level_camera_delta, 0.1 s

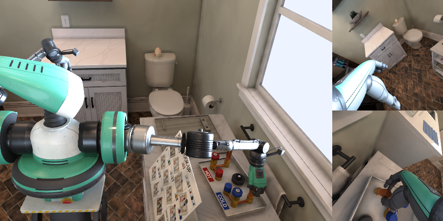R 446 964 824, -3 95 30, 10 30 -95, 27, tips 14 24 125, 23 66 126, 5 65 125, -10 43 56, -22 42 51. L -472 647 1224, 0 100 0, 6 0 -100, 96, tips 15 12 123, 21 -106 124, 4 -106 125, -13 -107 122, -28 -104 102. Base. Camera 1884, 3 56 83, 100 -4 0

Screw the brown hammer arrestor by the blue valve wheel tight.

R500499501500444501504t500499500i500502500m500502500r500500500l500500500 L499500500 B500500500
